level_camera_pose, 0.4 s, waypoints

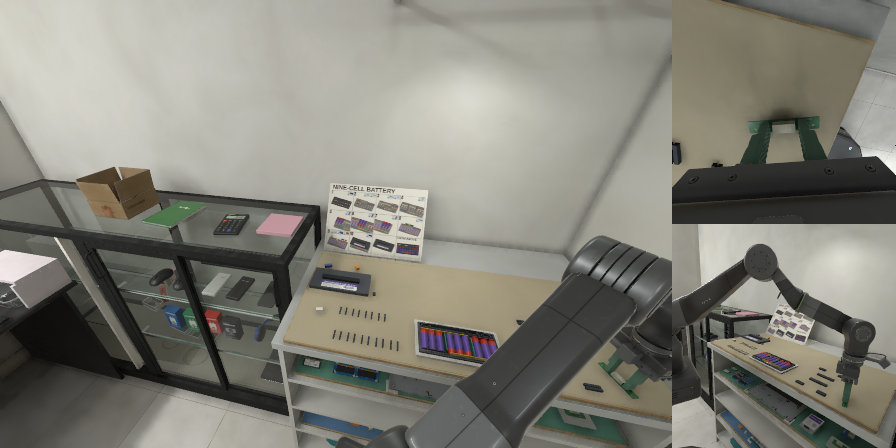R 719 673 392, -1 100 0, 9 0 -100, 35. Base. Camera 1552, 0 50 87, 100 0 0
R680668348499600500509500400035 B500500500

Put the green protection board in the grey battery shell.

R679665348500600500511500401016
